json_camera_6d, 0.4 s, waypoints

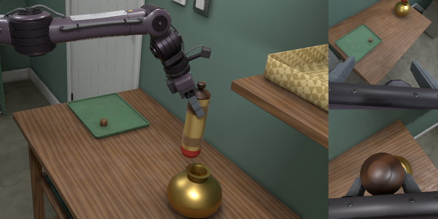R 94 -8 1124, 43 76 48, 10 49 -87, 58. L -536 -404 1398, 59 80 8, -29 31 -90, 110. Base. Camera 837, 10 -87 -48
{"right": {"position": [0.094, -0.008, 1.124], "rotation": [0.895, -0.425, -0.136, 0.101, 0.490, -0.866], "gripper": 0.058}, "left": {"position": [-0.536, -0.404, 1.398], "rotation": [0.749, -0.511, -0.421, -0.295, 0.312, -0.903], "gripper": 0.110}, "base": [0.000, 0.000, 0.000]}

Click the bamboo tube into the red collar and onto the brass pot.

{"right": {"position": [0.115, 0.031, 1.092], "rotation": [0.893, -0.428, -0.136, 0.101, 0.487, -0.868], "gripper": 0.048}, "left": {"position": [-0.537, -0.404, 1.399], "rotation": [0.749, -0.512, -0.421, -0.295, 0.311, -0.903], "gripper": 0.110}, "base": [0.000, 0.000, 0.000]}
